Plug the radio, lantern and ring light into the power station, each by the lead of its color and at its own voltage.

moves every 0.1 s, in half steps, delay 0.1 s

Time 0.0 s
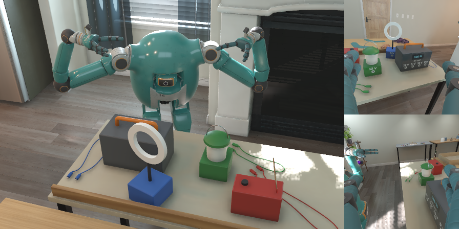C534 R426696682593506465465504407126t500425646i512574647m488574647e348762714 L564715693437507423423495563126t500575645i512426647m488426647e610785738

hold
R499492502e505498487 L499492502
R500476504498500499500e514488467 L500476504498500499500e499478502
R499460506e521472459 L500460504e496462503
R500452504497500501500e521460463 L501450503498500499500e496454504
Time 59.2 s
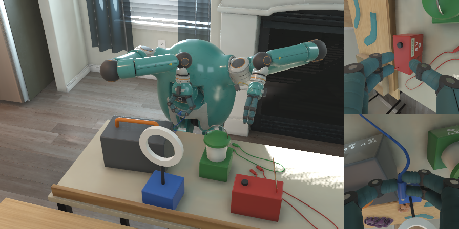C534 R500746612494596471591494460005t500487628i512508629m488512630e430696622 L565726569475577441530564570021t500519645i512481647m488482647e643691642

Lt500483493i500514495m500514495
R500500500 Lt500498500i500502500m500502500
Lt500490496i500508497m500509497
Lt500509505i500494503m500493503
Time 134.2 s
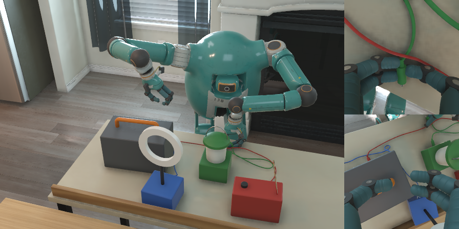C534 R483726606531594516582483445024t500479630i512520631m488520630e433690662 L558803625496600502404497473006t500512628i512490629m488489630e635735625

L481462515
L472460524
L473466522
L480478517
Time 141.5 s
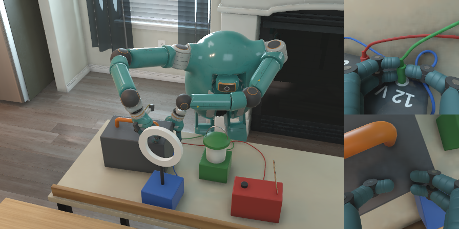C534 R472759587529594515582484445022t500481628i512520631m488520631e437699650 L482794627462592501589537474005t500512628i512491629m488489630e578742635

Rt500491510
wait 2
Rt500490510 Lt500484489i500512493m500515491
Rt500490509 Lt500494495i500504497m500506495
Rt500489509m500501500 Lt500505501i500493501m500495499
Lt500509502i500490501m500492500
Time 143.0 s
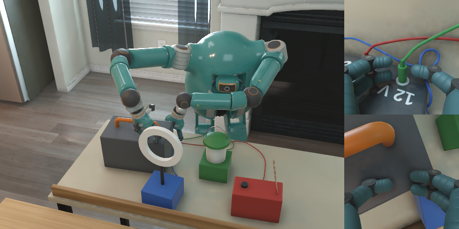C534 R472758586529594516582484445025t500478630i512520631m488520631e437699650 L482792628462592502589537474025t500522629i512480630m488480631e579741634

R500426504482500500500t500495503e486470536 L502442537e503466490
R502402505473500504500t500505496 L505436556
R503398504470500505500t500508494 L507438566
R502402501476500503500t500508494 L505444570500500500500
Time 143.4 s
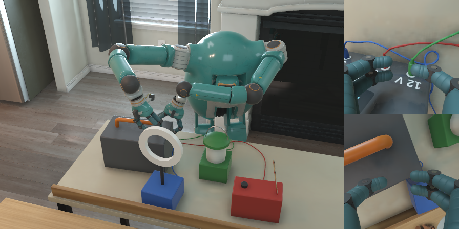C534 R472744587527596504582479447032t500471636i512520631m488520631e435694656 L483780635462592501589537473025t500521630i512480630m488480631e579735632

R500420500482500504500 L503458560
R502444501487500504500 L502470544500500500500
R502470501490500502500t500501499 L501484525
R500490500
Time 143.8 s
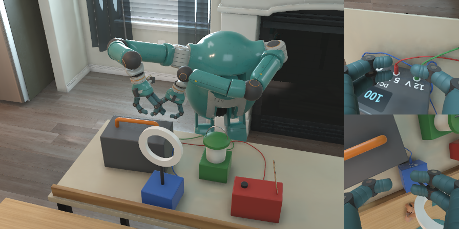C534 R472727587524596488583474451025t500478630i512520631m488520631e433691661 L484770648462592501589537473025t500521630i512480630m488480631e578731632

L499502502
hold
hold
hold
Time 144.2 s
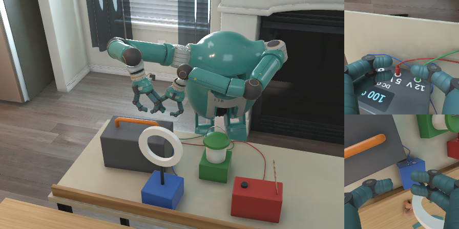C534 R472725587524596486583473451024t500479629i512520631m488520631e433691662 L484769649462592501589537473025t500521630i512480630m488480631e578730633

hold
R500504500
hold
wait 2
R525518481498498504500 L531498496500498500500
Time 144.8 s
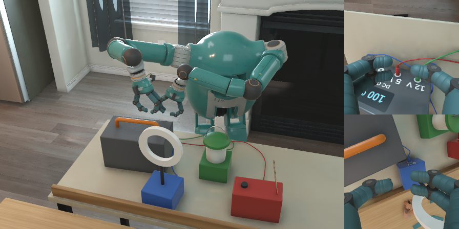C534 R472725587524596487583473451024t500479629i512520631m488520631e433691662 L484769649462592501589537473025t500521630i512480630m488480631e578730633

R553538462495496506500 L564496490500494500500
R575552448492496507500e531494453 L588494486500492500500
R585556442491496509500 L599492485500492500500
R589558440490494511500 L607492487502490501500
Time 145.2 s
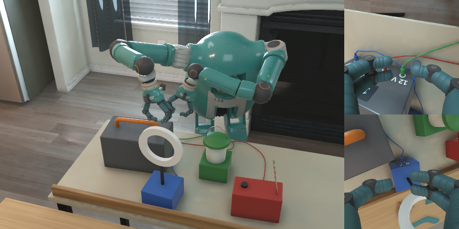C534 R484734578520597483585474455024t500479629i512520631m488520631e437690656 L498768646462592499590537477025t500521630i512480630m488480631e588732628

R592562439490494511500 L611494484503490499500
R592562437488494510500 L612492483501490498500
R592562437488494510500e568510431 L608490485501490498500
R591562436491494509500e579516432 L596492488501492498500
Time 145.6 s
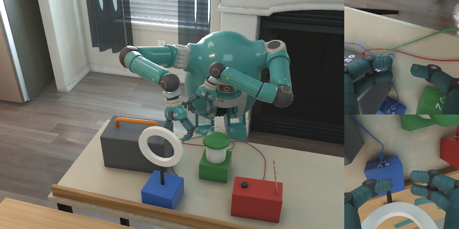C534 R504747565514596477589478460024t500479629i512520631m488520631e449692641 L522766643461592496591538484025t500521630i512480630m488480631e610735623

R587558434491496509500e587520434 L580494489501492498500
R571552426490496511500e587526443 L555496492
R553540417488494510500e589530449 L536498496
R529534412490494511500e587536457 L517500497500498500500
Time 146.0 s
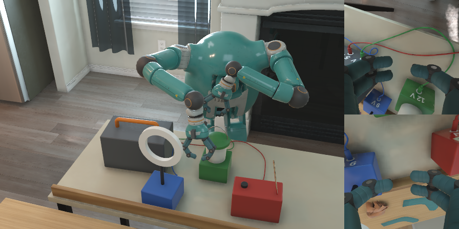C534 R521759550508596472592482465024t500479629i512520631m488520631e467696626 L537764641462592495592538488025t500521630i512480630m488480631e626736623

R508534408490494511500e583542464
R497546422490494511500
R490564444490496511500
R489576465493496510500
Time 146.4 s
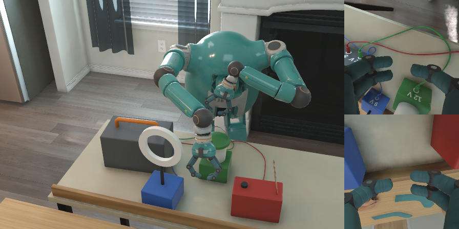C534 R523768532502594466595487470024t500479629i512520631m488520631e485705618 L538764640462592494592538489025t500521630i512480630m488480631e629736624

R488586483495498506500
R487582491496498504500
R486572493
R488560494
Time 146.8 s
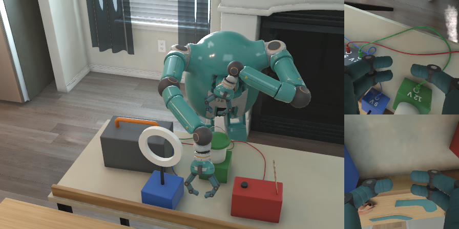C534 R520786528498593463596490472024t500479629i512520631m488520631e489716616 L538764640462592494592538489025t500521630i512480630m488480631e629736624

R488548494
R489534495
R495522497
R498512499
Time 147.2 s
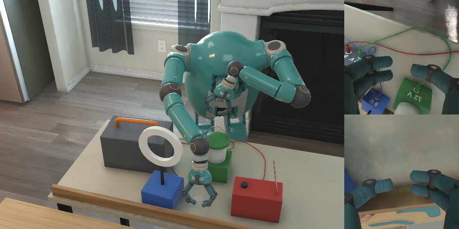C534 R518795527499593463595490472024t500479629i512520631m488520631e490723616 L538764640462592494592538489025t500521630i512480630m488480631e629736624

hold
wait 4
R498498499
hold
hold
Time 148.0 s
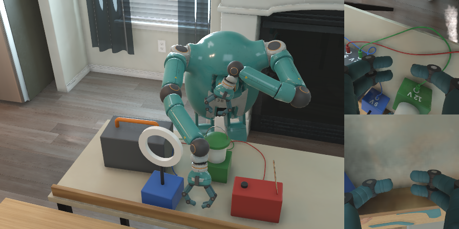C534 R518796527499593463596490472024t500479629i512520631m488520631e491724616 L538764640462592494592538489025t500521630i512480630m488480631e629736624

hold
R491500504e488488501
R480500508
R475500510
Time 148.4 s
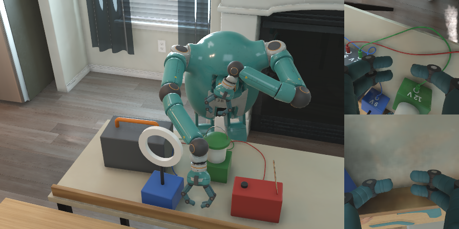C534 R517796527498593462596490472024t500479629i512520631m488520631e490723616 L538764640462592494592538489025t500521630i512480630m488480631e629736624

R479502510
R482502509
R478502509
R473502509
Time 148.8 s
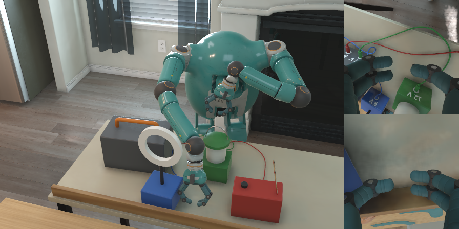C534 R514795529499593463596490473022t500481629i512520631m488520631e485721616 L539764640462592494592538489025t500521630i512480630m488480631e629736624

R470504510t500497501
R469504509t500496501
R469504509t500494501
R472504506
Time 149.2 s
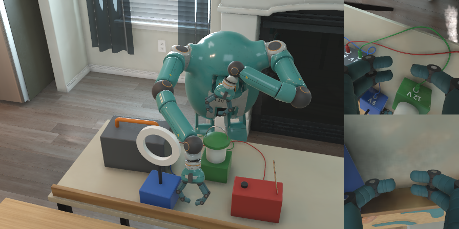C534 R512795530498593463596491473020t500483629i512520631m488520631e482720617 L539764640461592494592538489025t500521630i512480630m488480631e629736624

Rt500493501
Rt500492501
hold
Rt500493500
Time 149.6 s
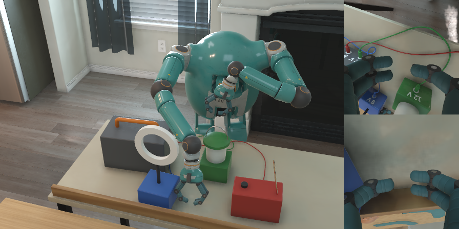C534 R511796530498593463596491472023t500480630i512520631m488520631e481720617 L539764640462592495592538489025t500521630i512480630m488480631e628736624

hold
hold
hold
hold
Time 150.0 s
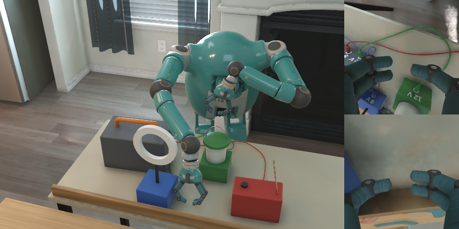C534 R510796530498593463596491472026t500477629i512520631m488520631e480720618 L538764640462592494592538489025t500521630i512480630m488480631e628736624

Rt500497500
Rt500498500
Rt500499500
hold
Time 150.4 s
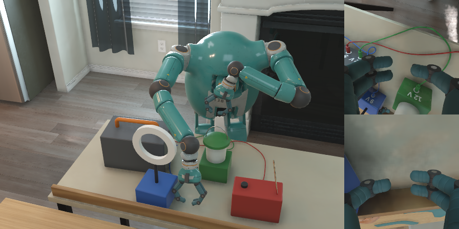C534 R509796530498593462595490472027t500476629i512520631m488520631e479720618 L538764640462592494592538489025t500521630i512480630m488480631e628736624

Rt500500501
R498498499
R506492496t500501500
R519482494
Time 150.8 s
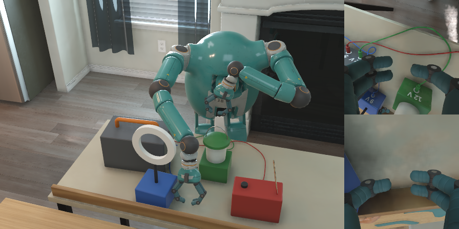C534 R509795530498593462595490472026t500477630i512520631m488520631e479720618 L538764640462592494592538489025t500521630i512480630m488480631e628736624

R528468494t500502500
R531456496t500502500
R530442499
R528430503e511458501
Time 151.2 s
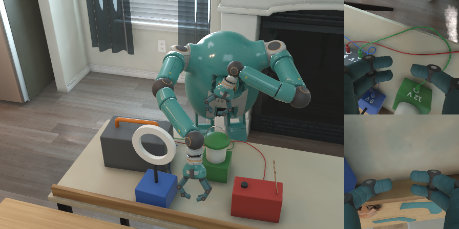C534 R514788529498593462595490472025t500478630i512520631m488520631e483718617 L538764640462592494592538489025t500521630i512480630m488480631e628736624

R521416504502502496500e507452504
R515404505503504495500e504452504
R509394505505504494500e508454506
R504392509507504490500e505454507
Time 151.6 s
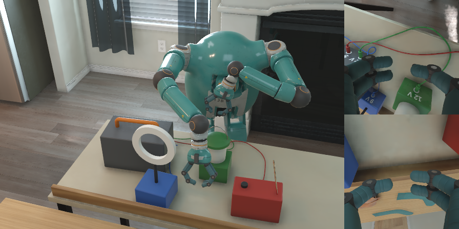C534 R519769530500593464595488470024t500479630i512520631m488520631e484708618 L538764640462592494592538489025t500521630i512480630m488480631e628736624

R506402523508504488500e492454512
R506420541508506488500e474454516
R506444564508506488500e447458525
R499464582510504489500e430462532
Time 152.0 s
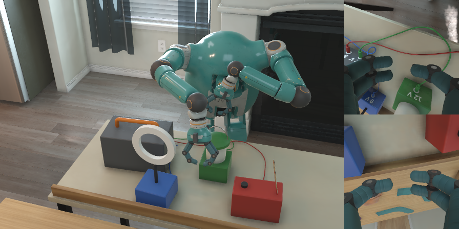C534 R520749537506595469592483466024t500479630i512520631m488520631e482698620 L538764640462592494592538489025t500521630i512480630m488480631e629736624

R481474591510504489500
R461474590510506489500
R437470585510506489500
R420462578510506489500
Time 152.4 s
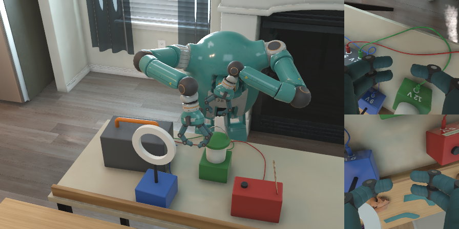C534 R514743556512596474590478462024t500479630i512520631m488520631e464691629 L538764640462592494592538489025t500521630i512480630m488480631e629736624

R409458573510506489500e418488569
R408458572512506490500e425492572
R408458572512504490500e433494574
R411458569510504489500
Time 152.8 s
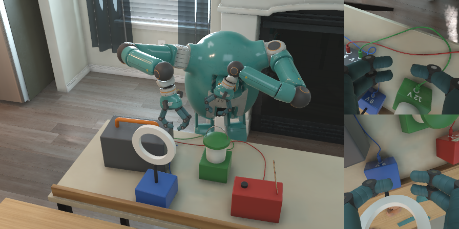C534 R495734572518596480586475456024t500479630i512520631m488520631e446689644 L538764640462592494592538489025t500521630i512480630m488480631e629736624

R421464563509504491500
R434470552508504493500
R452478536507504495500
R470486523505502498500
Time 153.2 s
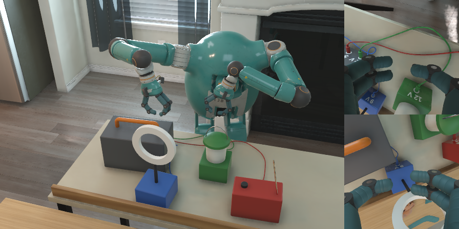C534 R479726585524596485583472452024t500479630i512520631m488520631e435689659 L538764640462592494592538489025t500521630i512480630m488480631e629736624

R487494512
hold
hold
hold
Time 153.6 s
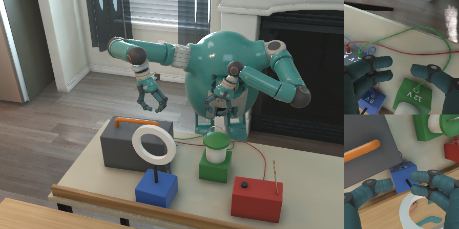C534 R477725587524596486583472451024t500479630i512520631m488520631e434690661 L538764640462592494592538489025t500521630i512480630m488480631e629736624

hold
hold
hold
hold
